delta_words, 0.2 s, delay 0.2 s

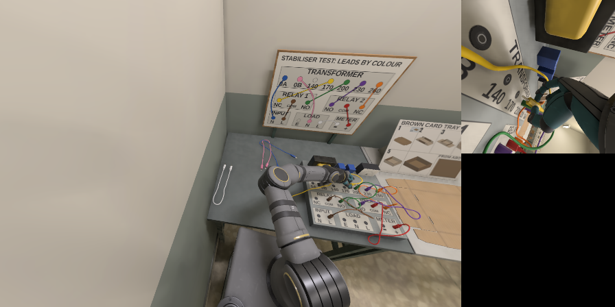R 603 684 366, 69 57 -45, 54 1 84, 1, tips 15 30 91, 20 49 91, 5 38 53. Base. Camera 765, 0 77 64, 100 0 0

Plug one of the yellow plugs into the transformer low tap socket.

R right 6 down 9 close 1t502514491i497489493m500500500 B500500500
